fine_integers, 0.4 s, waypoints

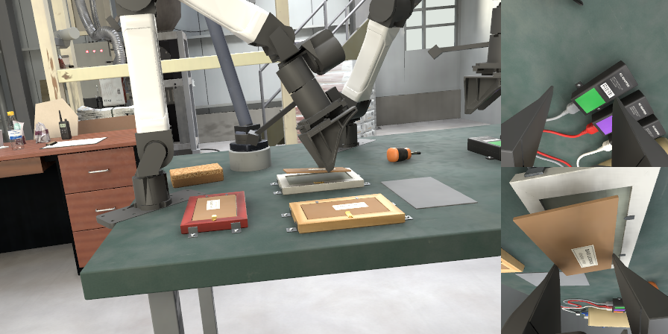R 255 -38 42, 38 29 -88, -78 62 -13, 67. L 398 294 110, -6 -3 -100, -6 100 -2, 75. Camera 769 -663 232, -74 64 -22, 66 74 -9
25518,-3761,4247,-11912,23711,1250,6690,39840,29367,10992,896,-30812,384,7500

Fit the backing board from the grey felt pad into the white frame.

25623,-3243,3370,-11916,23643,1213,6300,39839,29362,10990,894,-30811,384,7500
